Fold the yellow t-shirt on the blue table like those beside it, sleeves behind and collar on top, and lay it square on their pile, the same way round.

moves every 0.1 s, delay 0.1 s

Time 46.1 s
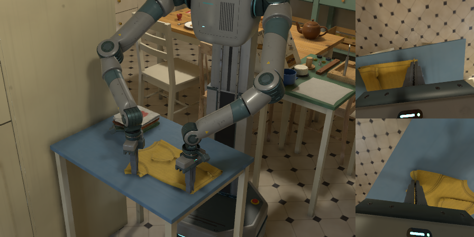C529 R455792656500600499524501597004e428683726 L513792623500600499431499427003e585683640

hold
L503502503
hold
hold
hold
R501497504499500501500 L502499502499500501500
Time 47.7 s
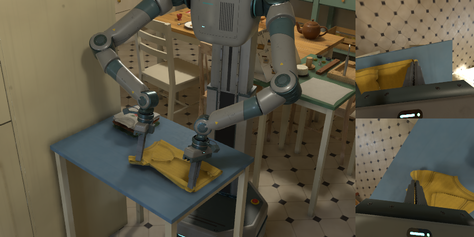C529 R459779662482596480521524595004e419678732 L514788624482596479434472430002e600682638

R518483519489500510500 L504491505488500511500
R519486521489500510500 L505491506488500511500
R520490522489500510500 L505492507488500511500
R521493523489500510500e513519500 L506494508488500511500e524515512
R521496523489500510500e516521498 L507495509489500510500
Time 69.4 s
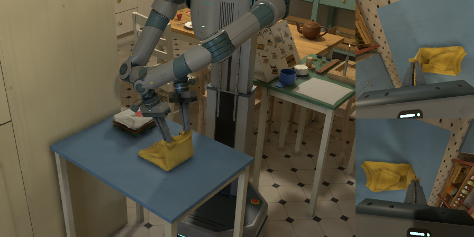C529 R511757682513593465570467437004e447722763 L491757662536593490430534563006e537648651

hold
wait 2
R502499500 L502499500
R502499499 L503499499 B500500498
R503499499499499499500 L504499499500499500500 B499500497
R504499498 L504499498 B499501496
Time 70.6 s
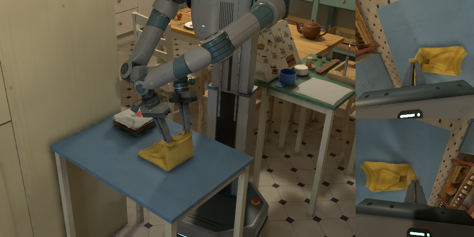C529 R511757682513593465569466437004e448722765 L491757662536593490430534563006e537648651

R508499495500497500500 L510498493500497500500 B498502489
R508499494500497500500 L511499492500497500500 B498502487
R509499493500496500500 L512499491500496500500 B498502486
R510499492500496500500 L512499490500496500500 B498502485
R510499492499496500500 L513499489499496500500 B497502484
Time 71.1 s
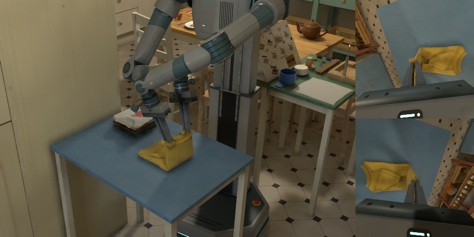C529 R511757682513593465569466436004e451722767 L491757662536593491430534563006e536648649

R511499492499496500500 L514499489500496500500 B497502483
R511499492499496500500 L515499489500496500500e511498491 B497502483
R512499491500495500500 L516499488500496500500e510497491 B497503482
R512500490500495500500 L516499486500495500500 B496503481
R513499489500495500500 L517499486500495500500 B496503480
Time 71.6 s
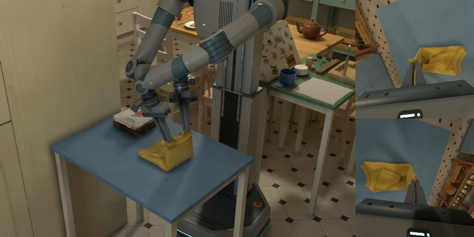C529 R511757682513593465569466437004e454722770 L491757662536593490430534563006e535647647

R513499490500495500500 L518499486500494500500 B496502479
R514499490500495500500 L518499486500495500500 B496503478
R514499489500494500500 L518499485500495499500 B496503478
R515499488500494500500 L518499485500494499500 B496503477
R515499488500494500500 L519499484499494500500 B496503477
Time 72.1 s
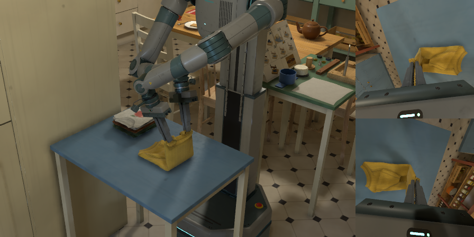C529 R511757683513593465569466436004e458721773 L492757662536593490430534563006e533646645

R515499488499494500500e503495483 L519499484499494500500 B496503476
R515499488499494500500 L520499484500494500500 B496503476
R515499488500494499500 L520499484500494500500e516497487 B495504475
R515499488500494499500 L520499484500494500500e516496487 B495504475
R516499487500494500500 L521499483500494500500 B495503475
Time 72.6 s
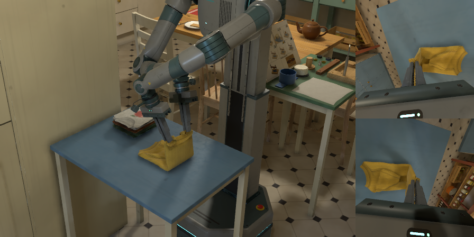C529 R511757682513593465569466436004e463720776 L491757662536593490430534563006e531645642

R517499487500493500500 L521499483500493500500 B496503475
R516499487500493500500 L520499483500493500500 B496504475
R515499487500494500500 L520498482500493500500 B496504475
R515499487499494500500 L521499483500494499500 B495503475
R516499488499494500500 L521498483500494499500 B495503474
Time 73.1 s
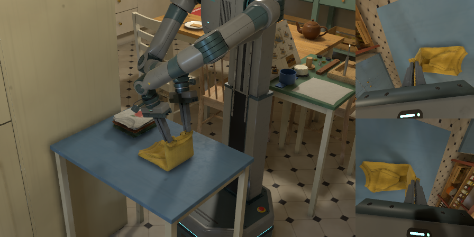C529 R511757682513593465569466436004e468719779 L492757661536593491430534563006e530644639

R516499489499493500500 L520499484499494500500e517497487 B495503474
R515499489500494500500 L520498484499494500500e515496488 B496504475
R515499488500494500500 L520499484500494500500 B496504476
R515498487500494500500 L520500483500494500500 B496503476
R515499487500494500500 L520500483500494500500 B495503476
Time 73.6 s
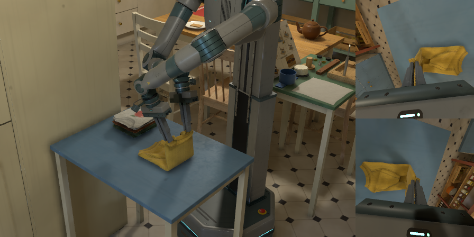C529 R512757682513593465569466436004e474717782 L492757661536593490430534563006e527642637

R515498489499494500500 L519499485500494500500 B495503476
R514499490499494500500 L519498486500494500500 B496503477
R514498490499494499500 L518498486500494500500 B496503478
R513499490500494499500 L517499486500494499500e513497490 B496503478
R513499490500494500500 L517499486500494499500e513497490 B496503478
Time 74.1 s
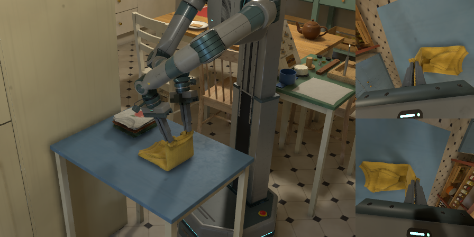C529 R512757682513593465570466437004e479716784 L492757661536593491430533563006e526641634

R513499490500495500500 L516499487499495500500 B497503480
R512499491500495500500 L516498488499495500500 B497503481
R512499491500495500500 L516498488500495500500 B497502481
R512499491500495500500 L515499488500495500500 B496502482
R511499492499496500500 L514499489500496500500 B496502483
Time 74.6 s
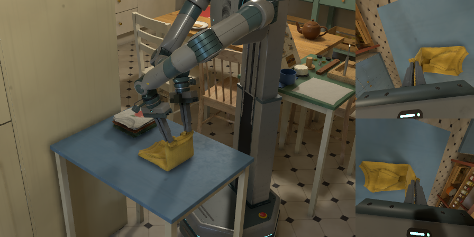C529 R512757682513593465570466437004e484715786 L492757661536593491430534563006e523640633

R510498493499496500500 L513499490500496500500 B497502484
R510498493500496500500 L513499491500496500500 B498502485
R508499494500496500500 L511499491500496500500 B498502486
R508500494500497500500e500494491 L511499492499497500500 B497502486
R508499495500497500500 L510499492499497500500 B497502488
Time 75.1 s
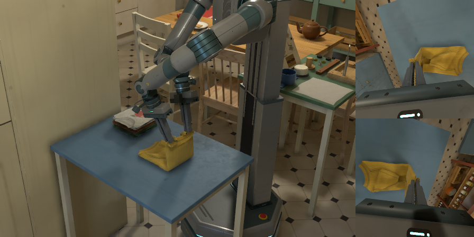C529 R512757681513593465570466437004e487713786 L493757661536593491429533562006e523639631

R508498496 L510498494 B498502489
R507498496500498500500 L509498494500497500500 B499501490
R505499497499498500500 L507499495 B499501492
R504499497499498500500 L506499496500498499500 B499501493
R504499498500498500500 L506499497 B499501494
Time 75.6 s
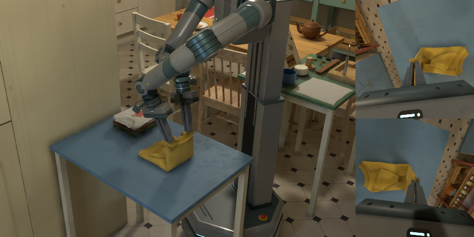C529 R512757681513593465570466437004e489712787 L493757660536593491429534562006e522639630

R504499498 L506499498500499500500 B499501495
R503499499500499500500 L504499499500499500500 B499500497
L503499499 B499500498
hold
hold
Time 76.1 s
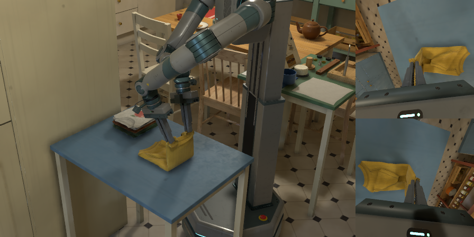C529 R513757681513593465570466437004e491712787 L493757660536593491430534562006e522639630

R501499501
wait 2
R499499504 L499499504
R496499506499501499500 L496499506499501499500e496508504
R493499509498501498500 L493499509498501498500e491512508
R490500511497501497500 L490499512497501498500e489513510
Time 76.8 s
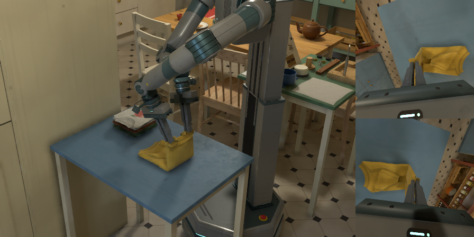C529 R512757682514593465570466437004e490712788 L493757661537592490430535563006e522640630

R488501514497500497500 L488499514497501497500
R486501516496500496500 L486500516496500496500
R485503517496500496500 L484502517496500496500
R483504519495500495500 L482504519495500495500
R482506520495500494500 L481506519495500495500
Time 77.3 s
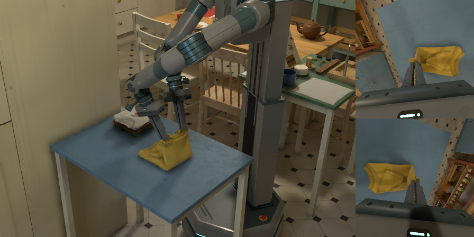C529 R506758688518590460568459439004e488714797 L487758667542590486432541561006e514644637

R481509521495500494500 L481508521495500494500
R480511520494500494500 L481511520494500495500
R481514520494500494500 L481514521494501494500
R482516520494500493500 L481516520494501494500
R483519520494500493500 L482517519494500494500
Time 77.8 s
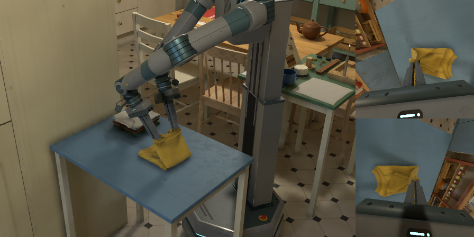C529 R498763696526584453564448443004e485717811 L478763675550584479437552557006e502652652

R484520518494500493500 L484519518493500494500e477528552
R486521516494500494500 L486520516493500494500
R488521514494501494500 L488521514494501495500
R489521512494501495500 L489520512495501495500
R491520510495500495500 L491520510495501496500
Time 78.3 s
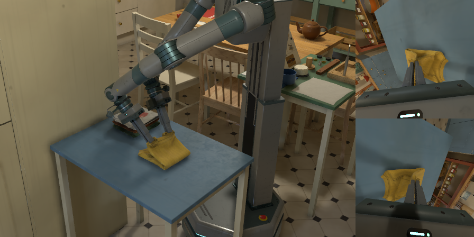C529 R491772703534577446558438447003e487719822 L471772682558577472442563552005e493664673

R493519508496500495500 L493519508495500496500e499540550
R494517507496500496500 L495518506495500496500e504539551
R496516506497500497500 L498516505496500497500
R497514504497500497500 L499513504497501498500
R499510503 L500509503498501498500
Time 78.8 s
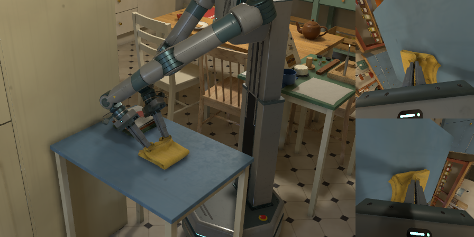C529 R488780706539571441554431452003e489721826 L468780685563571468446569548005e493679693

R500506502 L501505502
hold
hold
R501500500
hold
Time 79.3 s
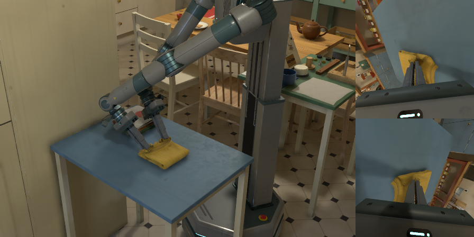C529 R487782707540570440553430452003e490722826 L467782686563570466448571548005e494686704

hold
hold
hold
hold
hold
hold
hold
hold
hold
hold
R501499500
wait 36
R499500502 L502499502
R498501503 L501499503
R496502505 L500500505500500501500
R496501505501500501510 L499499504500500502510
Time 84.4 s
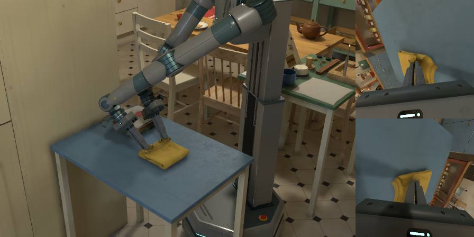C529 R487783707540570440553430452003e490722826 L467783686564570467448571548005e495687707

R497500504502500502500 L499499503501500502509e500498497
R498499502502500502510 L500498503502500502519e497494484
R498497502502500502500 L500496502502500502500e497490479
R497496503502500503504 L499494503502500503523e497489478
R495493506503500504500 L496492505503500504500e496486476
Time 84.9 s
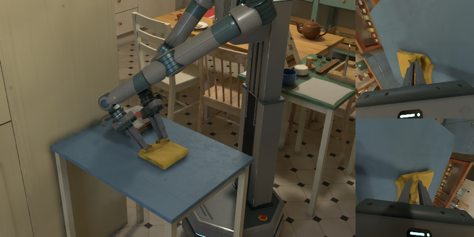C529 R485783709538572442554432451024e489721827 L465783687562572468446569549005e495686705

R493492508505500505500 L495490508505500505500e496483472
R490488511506500507500 L491487511506500507500e495478468
R487484512507500508500 L489483513508500508500
R487479513509500510500 L488478513509500510500
R488474512510500511500 L489473512511500511500
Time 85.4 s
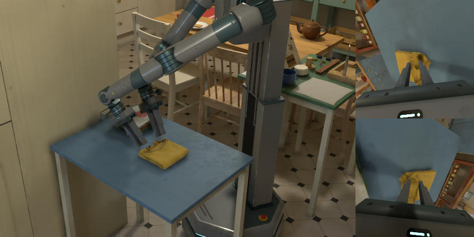C529 R481779712532579447559440446028e485719829 L462779691555579472441560553028e492677691

R491471509511500513500e478481493 L492470509512499513500
R494469506512500513500 L495468506513499513500
R499470502512500513500 L499469502512499513500
R503472499512500512500 L503471499512500512500
R505476496511500511500 L506476497511500511500
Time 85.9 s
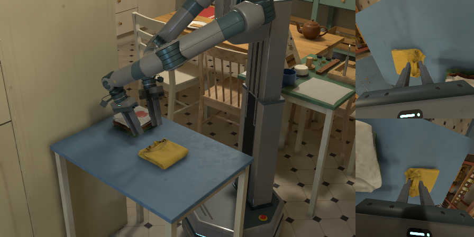C529 R477768716516591461568461438028e477712826 L458767695540591486432539562028e496663668

R506481495509500510500 L506480496510500509500
R505488497 L505488497506499506500e513490477
R503494499503500503500
hold
hold
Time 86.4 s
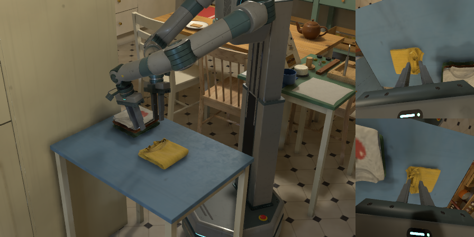C529 R479761714505596472572477434028e474708817 L460760693528596497428523565028e503656652

L501499501
hold
hold
R502499501
hold
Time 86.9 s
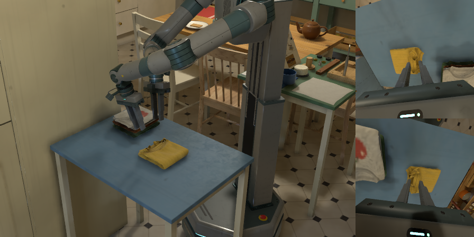C529 R479760714505596472572477434028e474708817 L460760693528596498428523565028e503656652

hold
hold
R506500496500500501500 L506500496501500501500
R511502491501500501497 L512502492501500501497
R517504485502500502500 L518505486502500502500
R519507481503500503496 L522507484503500503496
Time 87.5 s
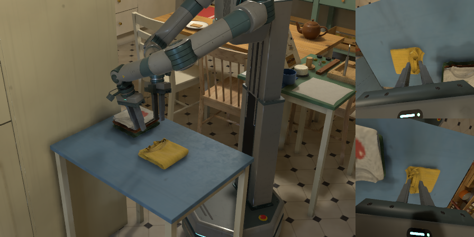C529 R480761713504596472572478434025e475708815 L461760692528596498427522565026e505656650

R521509478503500504500 L525510481503500503500
R522511477503500504497 L526512480503500504497
R522514478503500504500 L525514481504500504500
R521516479503500505497 L524516482504500504496
R520519482504500505500 L522519484504500504500e526507481
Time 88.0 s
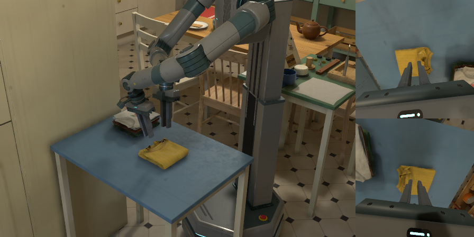C529 R489765703500597477573485433018e480710803 L471765684523597502427515566019e516657639

R517521484504500505496 L519522486504500505496e524509484
R514523487504500505500 L516524489504500505500e521511488
R511525490504500505500 L513525491504500505500e521514490
R508525493504500505500 L510525494504500505500e517516494
R506525496504500505497 L507525496504500505497e514515496
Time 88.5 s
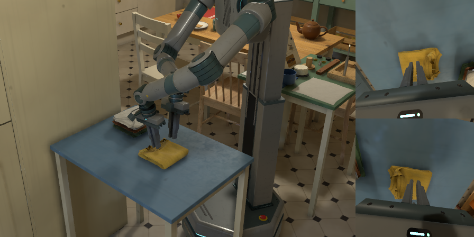C529 R496775696493598483574494433011e488712791 L478775677516598509426506567011e526661632

R504523498504500505500 L504524498504500505500
R502522500503500505500 L503522499504500505500
R501520500503500504500 L501520500504500504500
R500518501502500503500 L501518501503500504500
R500514501502500503500 L500514501502500503500
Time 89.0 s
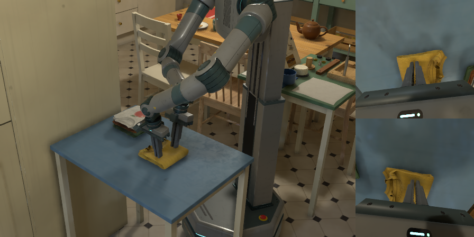C529 R497786695486598489574503433007e493713786 L480786676510598515426497567006e532668630

R500510501502500502503 L500511502501500503505
R500506502502500502500 L498505503502500502500
R498502504502500502510 L498502504502500502512
R496500506 L497500505
R495499506500500501512 L497500506500500501511
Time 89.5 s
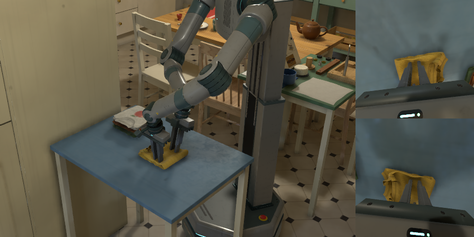C529 R497790695483598493574508433018e496713783 L480790676506598518426492567019e533671631

R494500507e493497504 L495499507
R494500507500500500512 L495499507500500500513
R493499508 L494499507
R494499507 L494500507
R495499506
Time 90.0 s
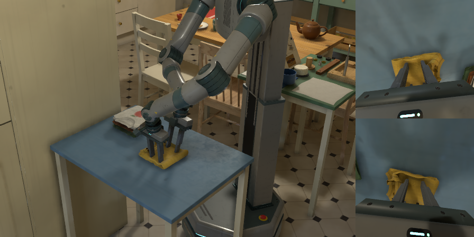C529 R495790697482598493574509433042e493712785 L477790678506598518426492567043e532671632

L498499504
hold
hold
hold
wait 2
R497500504501500501517 L497500504501500501516
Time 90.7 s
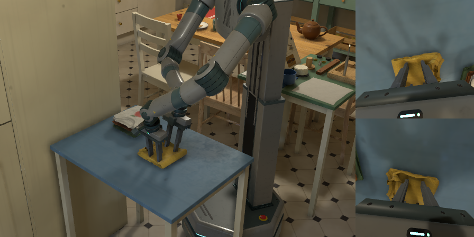C529 R493790698482598493574509433042e492712786 L476790679506598519426491567043e531671633

R494499507501500502531 L495499507501500502531
R492499509 L493500508
R493500508500500500515 L493500508499500500514
R493501508499500499500 L492500509499500499500
R493501508499500498513 L492501509499500499513
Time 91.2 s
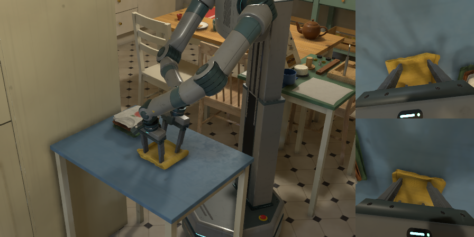C529 R491789700481598494573510433088e491712788 L474789681505598519426490567088e529672634

R492501508499500499500 L493500508499500499500
R493501508499500499511 L494501508499500499512
R494500507 L494500507
R495500507500500500510 L494501506500500500509
R495500506500500500500 L494500507500500500500
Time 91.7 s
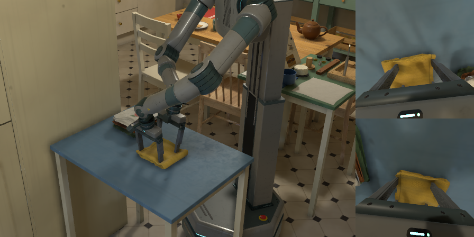C529 R488789703483598491574507433112e489713792 L471790684507598517426494567113e525673638

R496501505500500500504 L496500506500500500504
L497500505
hold
R500500502
hold
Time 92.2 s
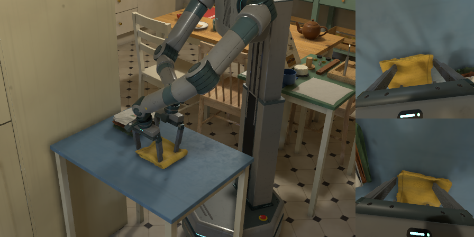C529 R486789704484598491574506433126e488713794 L469790686508598516426495567126e523673639

hold
R500498502502500503500 L500498502503500503500
R501496501505500505489 L501496501505500506490e511498490
R504496499506500506500 L503495498506500507500
R506496496505500506490 L506496496505500506490
R508498494504500505490 L508498494504500505482
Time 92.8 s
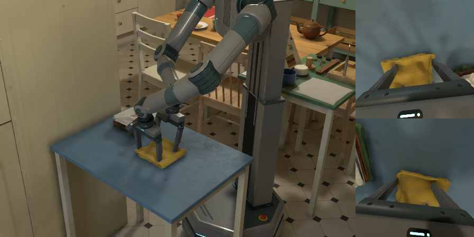C529 R486788704480598495573511433115e488712791 L469789686504598520426489567116e526672637

R509499494503500504490 L509500494503500503471
R509501494501500501490 L508500495501500502500
R507502495499499499490 L507501496499500499500
R505504498496499496500 L505503498497500496500
R502504500494500494500 L502505499495500494500
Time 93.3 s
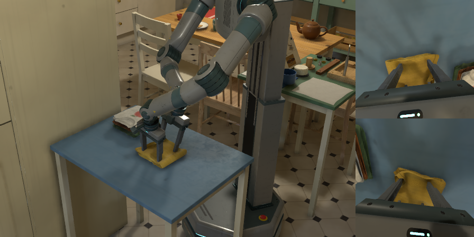C529 R490788701477597498573516433085e491712786 L472788683500597523427484566085e531672633

R501505501493500493500 L501505501493500493500
R501505501493500492500 L501505501493500493500
R501504501494500494500 L501504500494500494500
R501503501496500495500 L501504500495500495500
hold
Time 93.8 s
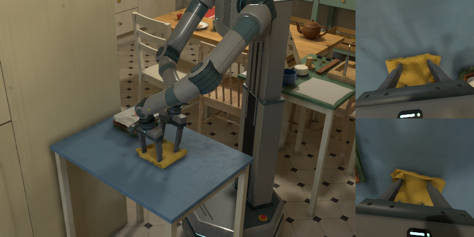C529 R490790701486598489574503433085e490714792 L473790683509598515426496567085e525672638

hold
hold
hold
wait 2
R501496501500500501500
R501490501501500501500
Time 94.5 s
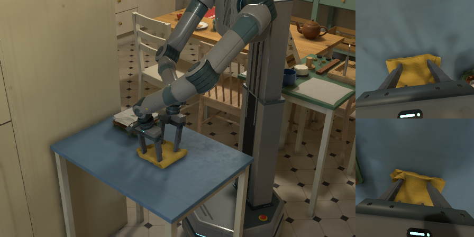C529 R490790701488599488574500433085e490714794 L473790683512599513426500567085e523672639

R501483500502500503500e494493493
R501477499503500503490
R502477499503500504500
R505480498504500504477
R507486495503500504500
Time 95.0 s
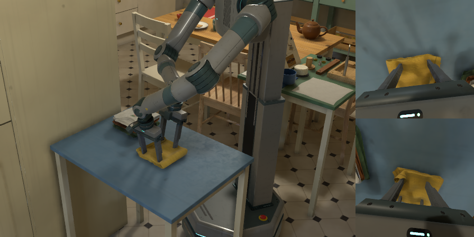C529 R490784701485598490574505433075e488712791 L473790683512599513426500567085e523672639

R510492492503500503481
R512500490502500502500
R511507491502500502496
R509514494
R505518497
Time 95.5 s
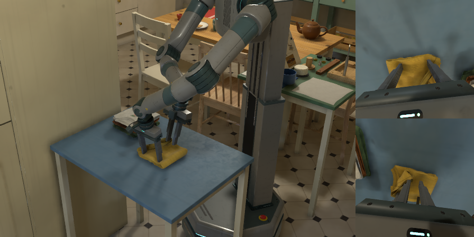C529 R494782697480598495574511433028e491710784 L473790683512599513426500567085e523672639

R503519499
R502517500
R501512501
R501507501500500500506
R498503503
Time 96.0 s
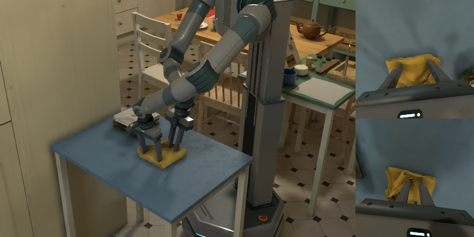C529 R495789696480598495573512433028e495712783 L473790683512599513426500567085e523672639

R497501504500500500512
R495500506
R494500507499500500514
R492500509499500499500
R492500509498500498514
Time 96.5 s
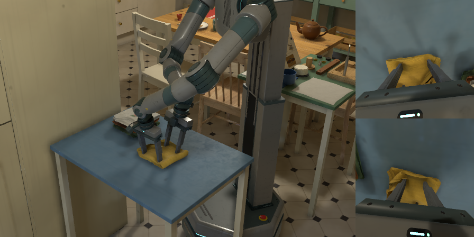C529 R494789697480598495573512433060e494712784 L473790683512599513426500567085e523672639

R491500509e490498511
R492501508498500498513
R493501508
R494501507499500499508
R495501507
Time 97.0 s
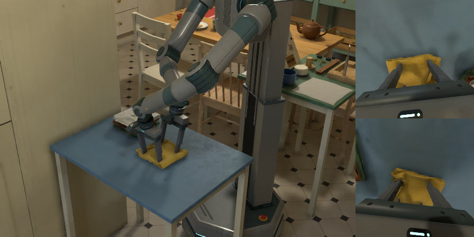C529 R491789700483598492574508433087e490712789 L473790683512599513426500567085e523672639

R496501505
R498500504500500500500
hold
hold
hold
